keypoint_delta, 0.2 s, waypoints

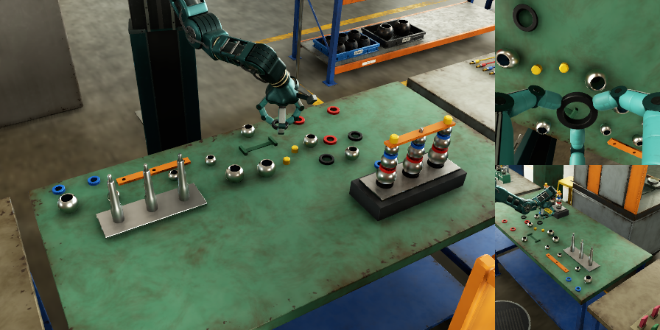R 93 837 1250, -2 100 -1, -87 -2 -49, 42, tips 0 -29 138, 25 14 136, -25 15 136. Base. Camera 1806, 0 62 79, 100 0 0

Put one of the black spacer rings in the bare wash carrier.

R464488466489499485509499511t500515492i482490488m518488490
